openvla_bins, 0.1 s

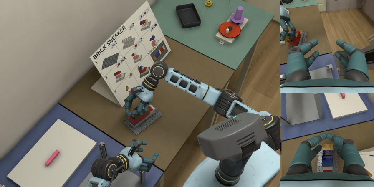R -39 79 1538, -52 79 33, -66 -62 43, 0, tips 19 -8 130, 19 5 130, -19 23 131, -19 -22 131. L 28 218 1344, 64 -13 76, 65 62 -44, 44, tips 19 30 131, 19 -30 131, -19 -31 131, -19 30 131. Base. Camera 1446, -2 -56 -83

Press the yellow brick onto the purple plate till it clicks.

128 128 128 128 128 128 0 128 128 128 128 128 128 128 128 128 128 128 128 128 128 128 128 128 128 101 128 128 128 128 128 128 128 128 128 128 128 128 128 128 128
